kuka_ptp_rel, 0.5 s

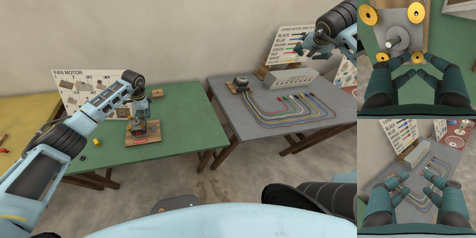R joints 102 82 -80 96 -136 86 -29, 522 -610 1239, 47 -67 -57, -82 -58 0, 28, tips 18 -22 131, 19 22 131, -19 22 131, -19 -23 131. L joints 67 15 -65 65 -118 96 41, 565 91 940, 0 0 -100, 100 -3 0, 24, tips 19 21 131, 19 -19 131, -19 -8 127, -19 8 127. Torso joints 752. Base. Camera 128 -15 1444, 60 -10 -79, -17 -99 0

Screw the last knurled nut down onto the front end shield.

R: PTP_REL {A1 0.01, A2 -0.05, A3 0.00, A4 0.01, A5 -0.02, A6 0.05, A7 0.02}
R: GRIP(27.9)
L: PTP_REL {A1 -1.37, A2 -2.23, A3 6.05, A4 -5.22, A5 -5.28, A6 1.40, A7 57.51}
L: GRIP(25.6)
L: SET_thumb({thumb_x 0.0, thumb_y -0.9, thumb_z 0.1})
L: SET_middle({middle_x 0.0, middle_y -7.4, middle_z 2.6})
L: SET_ring({ring_x 0.0, ring_y 7.4, ring_z 2.6})
